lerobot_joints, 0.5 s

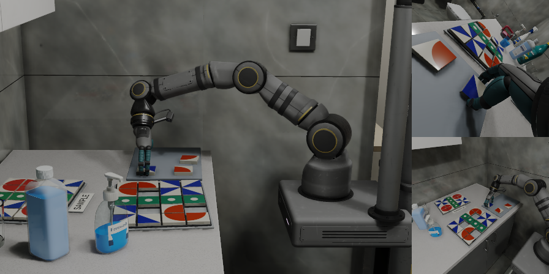R joints 24 50 14 58 25 83 -110, 552 -48 931, 0 0 -100, 1 100 0, 47, tips 13 10 105, 18 69 105, 3 70 105. Torso joints 519. Base. Camera 416 1590 1490, -2 -96 -27, -100 2 1
{"j1.pos": 24.4, "j2.pos": 50.4, "j3.pos": 14.0, "j4.pos": 58.4, "j5.pos": 25.3, "j6.pos": 82.7, "j7.pos": -109.9, "grip.pos": 59, "thumb_x.pos": 12.6, "thumb_y.pos": 9.7, "thumb_z.pos": 104.6, "index_x.pos": 18.1, "index_y.pos": 69.4, "index_z.pos": 105.5, "middle_x.pos": 3.4, "middle_y.pos": 69.7, "middle_z.pos": 105.1, "t1.pos": 518.7, "forward.pos": 0.0, "left.pos": 0.0, "turn_left.pos": 0.0}

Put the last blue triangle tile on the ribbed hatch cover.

{"j1.pos": 23.1, "j2.pos": 40.1, "j3.pos": 14.3, "j4.pos": 70.1, "j5.pos": 29.1, "j6.pos": 73.7, "j7.pos": -100.5, "grip.pos": 39, "thumb_x.pos": 12.8, "thumb_y.pos": 20.2, "thumb_z.pos": 103.5, "index_x.pos": 17.1, "index_y.pos": 61.4, "index_z.pos": 104.5, "middle_x.pos": 3.4, "middle_y.pos": 64.8, "middle_z.pos": 104.1, "t1.pos": 518.7, "forward.pos": 0.1, "left.pos": 0.0, "turn_left.pos": 0.0}
